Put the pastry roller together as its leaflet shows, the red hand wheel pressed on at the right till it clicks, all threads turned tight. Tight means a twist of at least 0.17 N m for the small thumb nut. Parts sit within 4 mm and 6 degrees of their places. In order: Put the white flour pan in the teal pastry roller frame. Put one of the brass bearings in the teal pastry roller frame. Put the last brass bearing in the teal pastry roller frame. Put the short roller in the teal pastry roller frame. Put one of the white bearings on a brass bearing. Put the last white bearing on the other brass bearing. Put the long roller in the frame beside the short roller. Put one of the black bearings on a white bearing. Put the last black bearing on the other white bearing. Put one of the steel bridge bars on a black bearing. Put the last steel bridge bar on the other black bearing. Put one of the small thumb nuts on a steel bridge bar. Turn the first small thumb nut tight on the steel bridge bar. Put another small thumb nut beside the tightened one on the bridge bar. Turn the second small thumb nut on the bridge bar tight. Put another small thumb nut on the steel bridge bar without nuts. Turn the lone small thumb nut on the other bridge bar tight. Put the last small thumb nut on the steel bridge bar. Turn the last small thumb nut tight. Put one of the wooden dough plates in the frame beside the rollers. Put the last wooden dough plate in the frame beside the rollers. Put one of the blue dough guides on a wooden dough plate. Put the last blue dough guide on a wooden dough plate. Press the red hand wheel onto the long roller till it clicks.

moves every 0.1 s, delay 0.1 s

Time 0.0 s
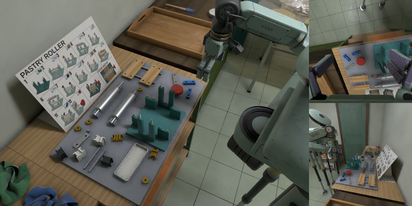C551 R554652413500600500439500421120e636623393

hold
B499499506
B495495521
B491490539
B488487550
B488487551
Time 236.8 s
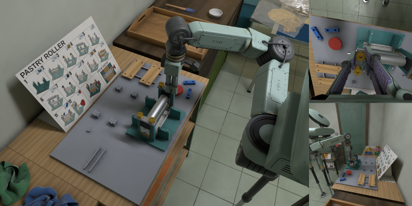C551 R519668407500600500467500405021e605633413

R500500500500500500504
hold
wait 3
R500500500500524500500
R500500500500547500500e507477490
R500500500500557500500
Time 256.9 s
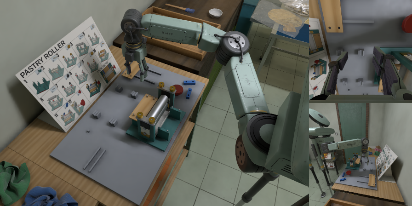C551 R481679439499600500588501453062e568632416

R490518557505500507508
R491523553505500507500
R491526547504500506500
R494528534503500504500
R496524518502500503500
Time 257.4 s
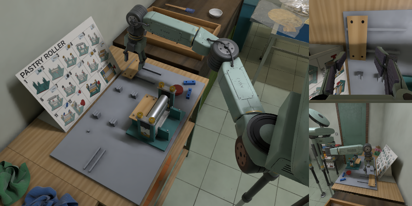C551 R476689467487599506588514454070e561640418

R499515507
hold
R499500500501500500500
hold
hold
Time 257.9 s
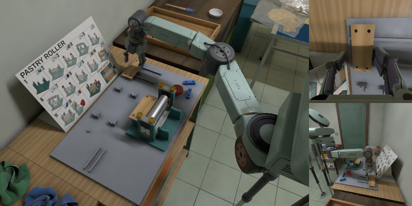C551 R476695472485599508587517454070e560644418

R500509500
R500516500
R500518500
R500513501
R500508500
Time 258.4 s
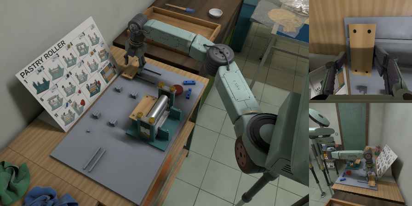C551 R475700472485599508587517454070e560646418

R500503500
hold
hold
R500499500500500500478
hold
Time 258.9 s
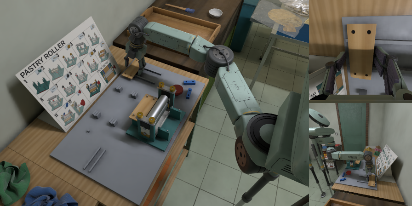C551 R475702472485599508587517454070e561647419

R500500500
hold
hold
hold
hold
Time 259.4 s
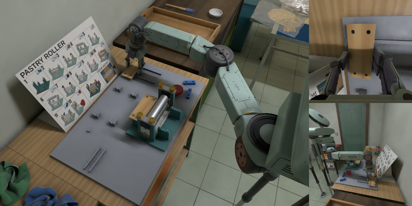C551 R475702472485599508587517454057e561647419

hold
hold
R501489499
R502477497
R506463489
R511456478
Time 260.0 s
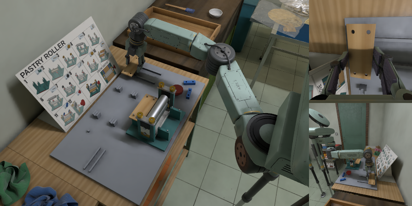C551 R476696471485598508587517454057e561645418

R517454468
R522458460
R524462455
R525466453499500500500
R526470451e535483493
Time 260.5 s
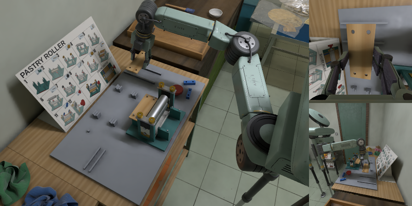C551 R486675452484598509587518454057e577632417

R526473451e532486492
R526475450
R527476449
R527479448
R528481446
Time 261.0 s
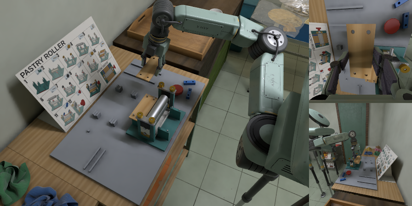C551 R500661426484598509587519454056e595623412

R528485446e524497492
R528487445e519508498
R528491445e517506497
R527497446e517499493
R525509446e517499492
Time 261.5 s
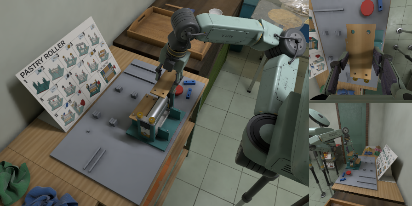C551 R514654398484598509587519454056e608622408

R520523453e513504496
R509541471
R498552490
R494551500
R494542502
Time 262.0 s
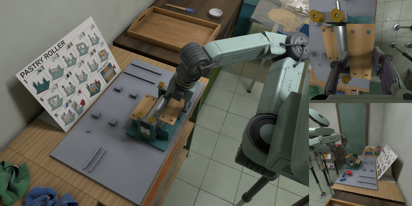C551 R519672383485599508587517454057e613625407

R495529501
R496520501
R498509501
hold
hold
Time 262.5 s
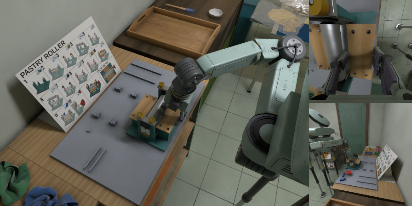C551 R517684384484598508587518454057e612629409

hold
R499501501
R499503501
R499504501
R500504501e499506502
R500504500e499506502
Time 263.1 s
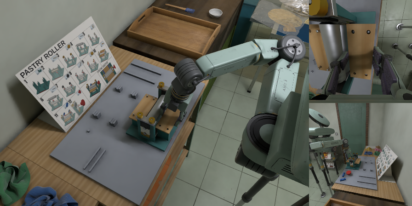C551 R517685384484598508587518454056e612629409

R500505500e499503501
R500505500
R500504500
hold
hold
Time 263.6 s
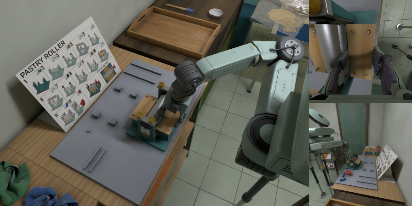C551 R517687384484598508587518454056e611631410

hold
R500501500500500500510
R500501500500500500505
hold
hold
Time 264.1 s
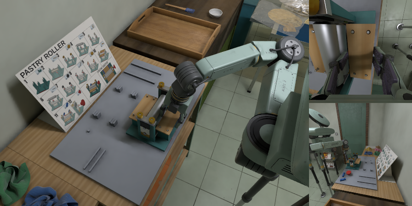C551 R517688384484598508587518454061e612631410

hold
R500499500
hold
hold
hold
R503484498
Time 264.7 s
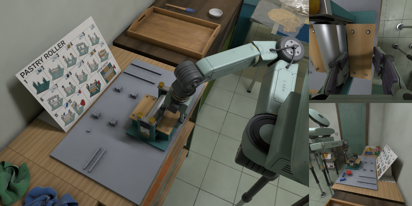C551 R517687384484598508587518454062e612631410

R506467498
R510453504500499499500
R514449513499498498500
R520456529498497496500e515499492
R523468543498495495500e516507495
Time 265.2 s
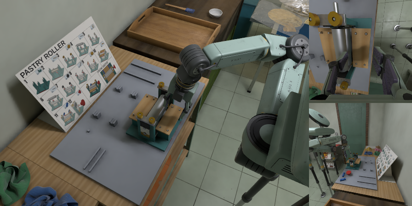C551 R521670386485599508588517455062e615626406

R525483554498494495500
R525495557498494494490e516500491
R524507557498495494500e513500492
R523515558499495494481e510502495
R520527553499495495500e506510500
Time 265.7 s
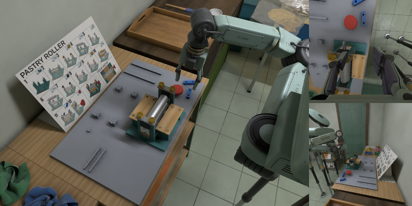C551 R534662412493600502593507463058e623629403

R518537548499495496483e504510501
R513547536500496497500e505515502
R509552525500498498489
R504547512
R502536503
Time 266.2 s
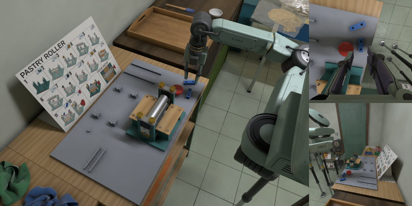C551 R542682433500600499595500470031e626636404

R500520499
R500506500501500500500
R500501500
hold
R500500500
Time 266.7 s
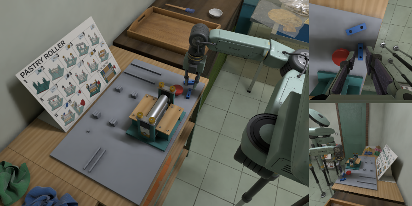C551 R542692434500600500595500470026e627640404

hold
R500505500
R500514500
R500521500
R500522500
R500519500
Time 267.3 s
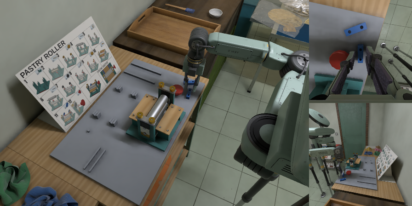C551 R542697434500600500595500470026e627643405

R500514499
R500510500
R500504500
hold
hold
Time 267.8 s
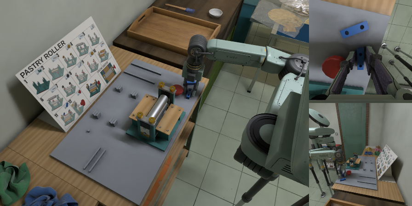C551 R542703434500600500595500470026e628646405

R500500500500500500483
hold
hold
hold
hold
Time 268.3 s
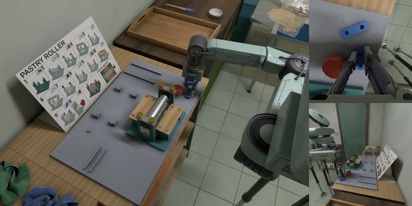C551 R542703434500600500595500470016e628646405

hold
hold
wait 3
R500489500
R498476499500499500500
R493461496500494500500
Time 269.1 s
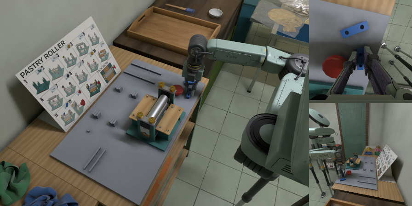C551 R542702434500600500595500470015e627645405

R485452493500487500500
R476448489500480500500
R470451485500475499500e471481511
R464454482500470499500
R461458480500466500500
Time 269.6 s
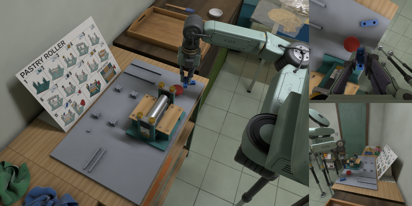C551 R533678430500600500600500496015e619634407

R458462479499464500500
R458468479500465500500
R457472479500464500500e457483506
R459478479500464500500e460480501
R459486479500464500500e460488502
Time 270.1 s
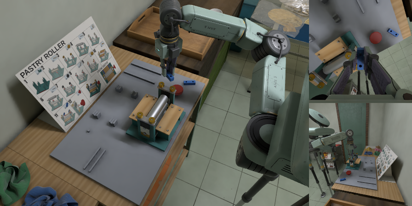C551 R512659419501600500583499556015e597626413

R461499481500467501500
R472523487500477501500
R486544493500488501500
R496550498
R500542500
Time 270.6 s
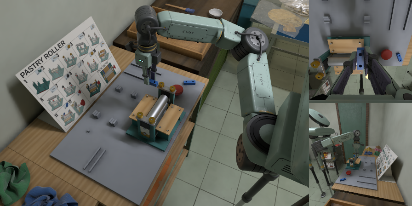C551 R495665411501600500547499588015e582628416

R500530500
R500520500500500500500
R500510500
hold
hold
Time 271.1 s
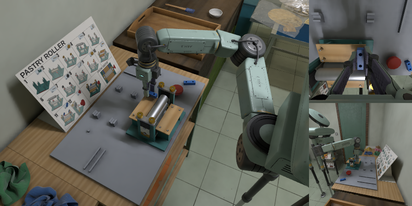C551 R495679411500600500546500589015e583635418

hold
R500500500
R500502500500501500500
R500504500
R500504500
R500504500
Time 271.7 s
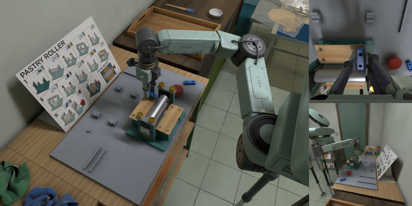C551 R495680411500600500547500588015e584635418

R500504500
R500505500
R500505500
R500505500
R500504500
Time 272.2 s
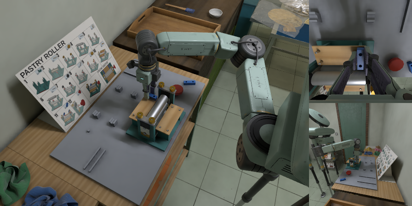C551 R495683411500600500547500588015e584636418

R500503500
R500502500
hold
hold
R500500500500500500510
R500500500500500500508
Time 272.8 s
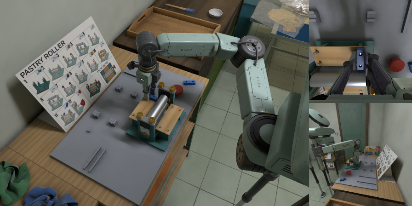C551 R495684411500600500547500588015e584637418

hold
hold
hold
hold
R500483500
R500465500
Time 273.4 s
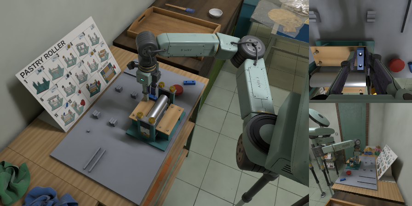C551 R495683411500600500547500588023e584637418

R500450500
R503447502500499500500
R514455511500496500500
R527471521500492500500
R537495530500489500500e535498495
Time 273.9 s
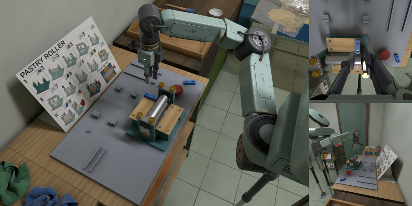C551 R499660414500600500544500590023e584626415

R542512535500487499500e541505495
R543523534500486499500e542511495
R543528534500486500500e541509492
R542531533500487500500e538512492
R540532532500488500507e533516493
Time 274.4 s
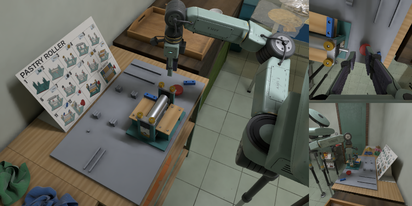C551 R520668431499600500521500598023e604629412

R538535531500488499500e530510491
R537536529501489499500e527511491
R534539527501490500500e524518493
R529541523500491500500
R519535515500494500500
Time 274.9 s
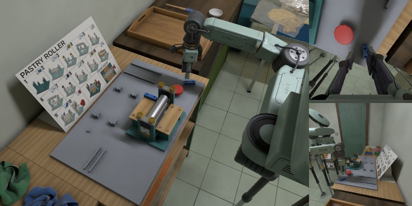C551 R539687446500600500501500600030e619637408

R511527508501497500500
R504514503
R501505501
R500500500500500500500
hold
R500501500
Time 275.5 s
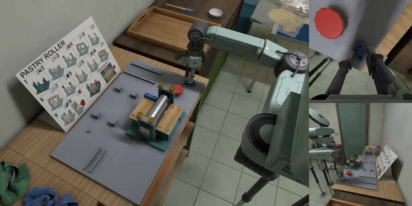C551 R543697449500600500497500600030e623644407

R499507500
R499514499
R500516499
R501513500
R500507500
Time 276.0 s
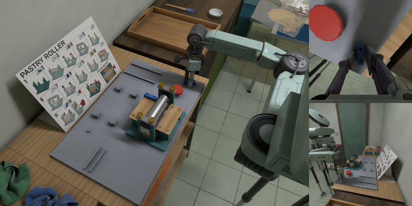C551 R543702449500600500497500600030e623646407

hold
hold
hold
R500500500500500500479
hold
hold
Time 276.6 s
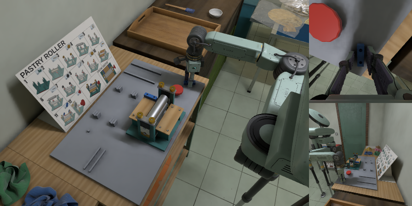C551 R543703449500600500497500600027e624647407

hold
hold
hold
hold
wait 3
R500487500
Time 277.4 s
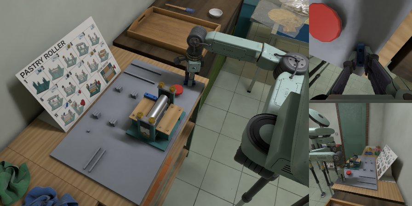C551 R543703449500600500497500600015e624647407

R500472500
R499455500
R497446497
R488444487500503499500
R479449476500506499500
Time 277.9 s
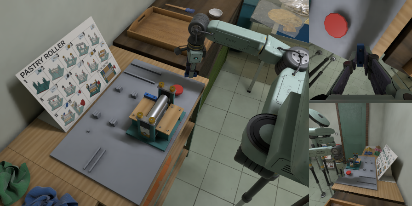C551 R543687448500600500497500600015e622638407

R470458467500507500500
R465465462499508500500
R462473459499509500500
R459477456499510500500e471480504
R458481455500511500500e467493510
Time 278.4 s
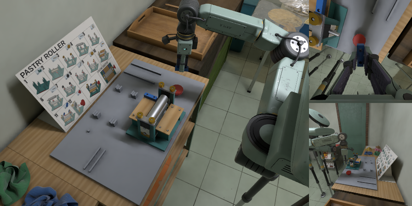C551 R527665432500600500510500599015e612624407

R459486455499511500500e465494509
R458491455499511501500e464487504
R458494453499511501500e462482500
R457499452500511501500e457495505
R458505454500510500500e454501506
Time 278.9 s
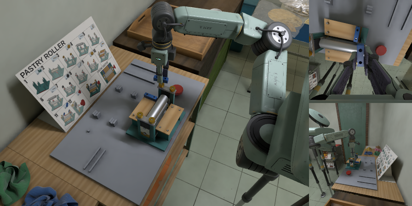C551 R505658408500600500530500595015e593617410

R459515456499510500500e454507506
R463525461500509501500e457515507
R474536471500507501500e469521508
R486541485500504501500e485519507
R495535495e496514505
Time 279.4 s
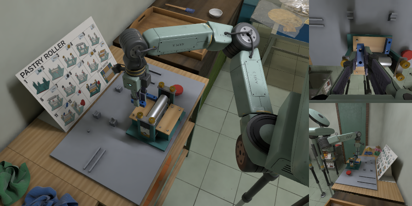C551 R486668387501600500545499589015e571621413

R499525499
R500512500
hold
hold
hold
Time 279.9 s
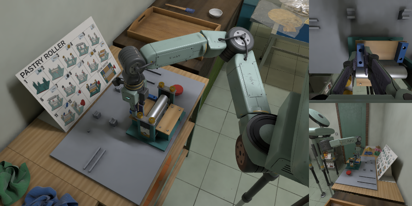C551 R484679385500600500546500589015e570626415

R500501501
R500502501500501500500
R500504501
R500504500
R500505500
R500505500
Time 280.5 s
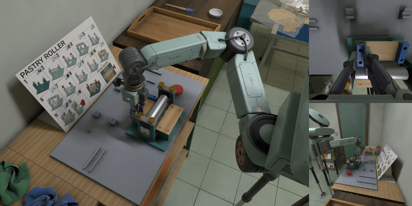C551 R484681386500600500547500588015e570626415

R500505500
R500504500
R500504500
R500505500
R500504500
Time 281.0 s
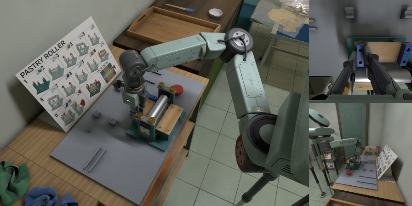C551 R484683385500600500547500588015e570627415

hold
hold
R500501500500500500510
R500501500500500500508
hold
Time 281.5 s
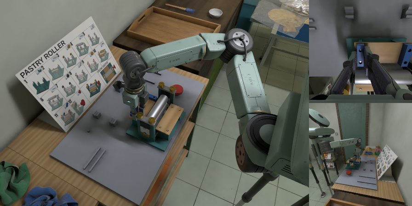C551 R484684385500600500547500588019e570628415

hold
hold
hold
R500483500
R501465501
R503450502500500501500
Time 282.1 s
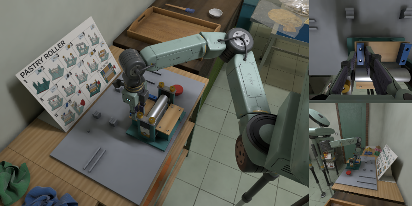C551 R484680386500600500547500588023e570627415

R507446504
R520452511502500504500
R534462520504500507500
R546477527505500509500
R551489532506500510508e570519499
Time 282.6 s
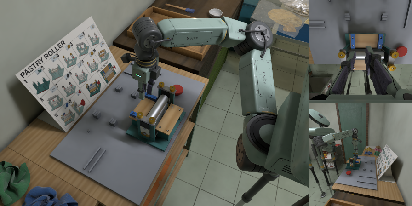C551 R495656391492600504547500588023e581618412

R552500534506500511500
R550507533505500511517
R550513534506500511500
R549518534506500510515
R545524535506500510500
